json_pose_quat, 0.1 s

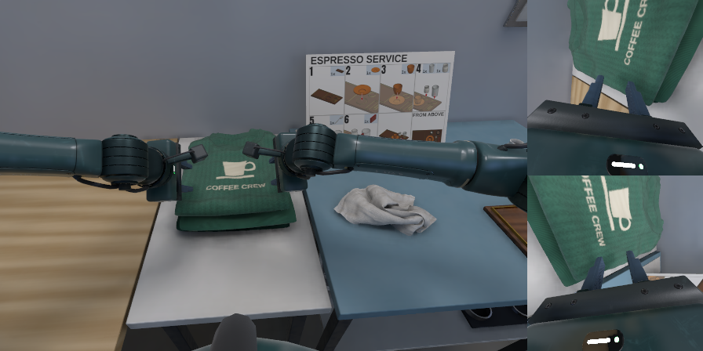R 561 -75 118, 63 19 -75, 76 2 64, 40. L 556 126 119, 63 -20 -75, -77 0 -64, 40. Base. Head -5 42. Camera 113 -7 513, 74 -7 -67, -9 -100 0
{"right": {"position": [0.561, -0.075, 0.118], "rotation": [0.180, 0.632, 0.691, 0.301], "gripper": 0.040}, "left": {"position": [0.556, 0.126, 0.119], "rotation": [0.176, -0.636, 0.686, -0.305], "gripper": 0.040}, "base": [0.000, 0.000, 0.000], "head": [-0.089, 0.733]}

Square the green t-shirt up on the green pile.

{"right": {"position": [0.532, -0.075, 0.118], "rotation": [0.190, 0.627, 0.690, 0.308], "gripper": 0.046}, "left": {"position": [0.527, 0.126, 0.118], "rotation": [0.182, -0.633, 0.685, -0.312], "gripper": 0.046}}
